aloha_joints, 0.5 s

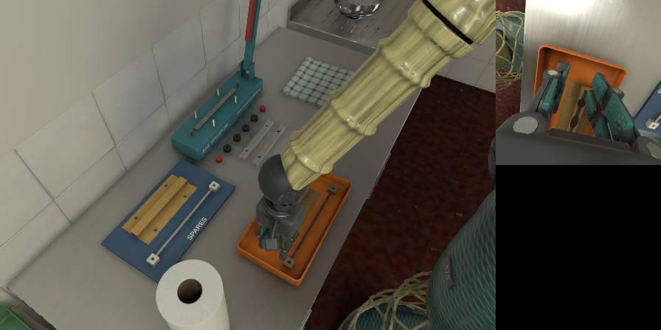R joints 160 -10 22 125 2 -33 131, 546 -6 98, -1 0 -100, 94 -33 -1, 36. Torso joints 608. Base. Camera 520 365 832, 15 -60 -78, -97 -23 -1
[2.786, -0.172, 0.385, 2.173, 0.043, -0.582, 2.289, 0.33, 0.608, 0.000, 0.000, 0.000]

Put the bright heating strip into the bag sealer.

[2.633, -0.175, 0.303, 1.907, 0.007, -0.704, 2.249, 0.33, 0.608, 0.000, 0.000, -0.001]
